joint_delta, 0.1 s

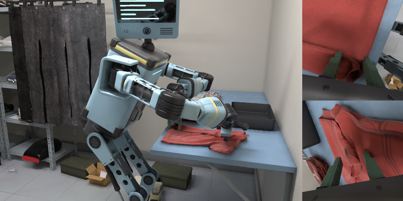R joints 104 38 -97 89 118 -45 32, 540 -69 854, 0 70 -72, 2 -72 -70, 44. L joints 101 8 -97 125 72 -91 28, 267 -20 844, 1 -1 -100, -100 -1 -1, 45. Torso joints 412. Base. Camera 567 -1427 1361, -29 93 -25, 96 29 0

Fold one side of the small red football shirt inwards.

R538476458504473504551504 L499500500500499501500500 B500500500
